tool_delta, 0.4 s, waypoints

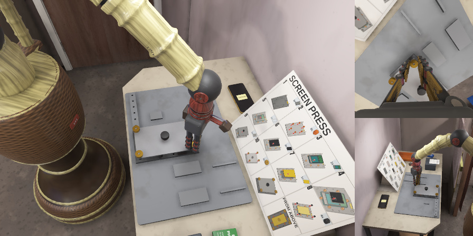R 72 716 403, -1 100 0, -48 -1 -87, 24. Base. Camera 779, 1 82 58, 100 -2 0

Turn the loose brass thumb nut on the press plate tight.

R500500500500500592496 B500500500
